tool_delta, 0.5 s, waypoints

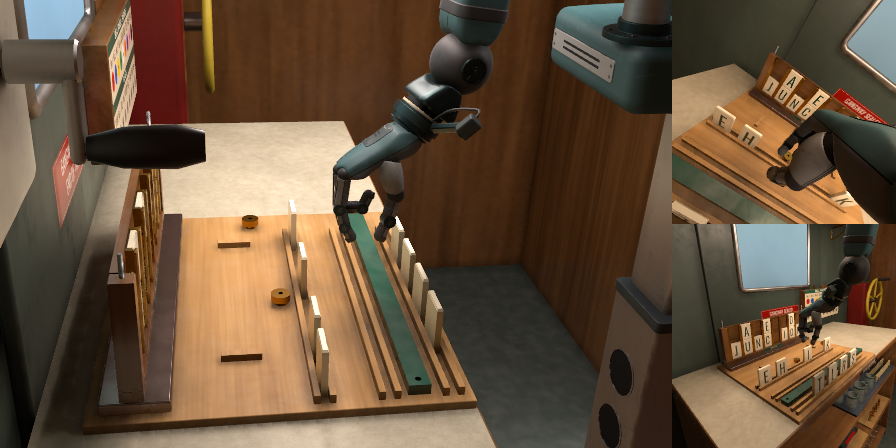R 50 452 923, 1 99 -15, -100 0 -10, 11, tips 15 28 124, 15 65 126, 7 43 74. Base. Camera 597, 1 43 90, 100 -3 0

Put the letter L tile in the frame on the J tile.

R478422524501498498499t500500500i500500500m500500501 B500500500
